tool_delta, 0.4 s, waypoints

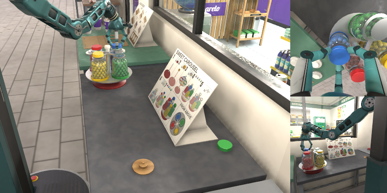R -161 498 1512, 0 100 0, -81 0 -58, 50, tips 0 -31 152, 30 17 152, -30 18 152. Base. Camera 706, 0 49 87, 100 -1 0

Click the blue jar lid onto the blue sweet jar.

R499499500500500500488t500499500i500500501m500500501 B500500500
